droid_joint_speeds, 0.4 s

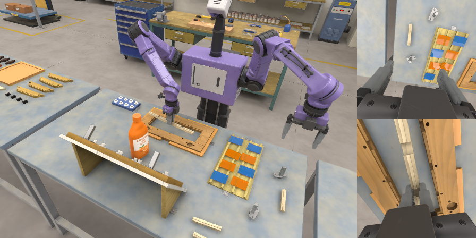R joints 140 25 36 138 -58 -51 13, 321 -128 62, 0 -1 -100, 99 -12 1, 16. L joints 151 -1 -44 78 50 -98 -13, 480 483 330, 0 0 -100, 0 -100 0, 94. Torso joints 801. Base. Camera 1219 345 865, -72 -34 -61, -45 89 4

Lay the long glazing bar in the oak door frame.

[-0.16, -0.20, 0.00, -0.06, -0.19, 0.15, 0.05, 1.00, 0.01, 0.00, 0.00, 0.01, 0.00, 0.00, 0.00, 0.00, 0.000, 0.000, 0.000, 0.000]
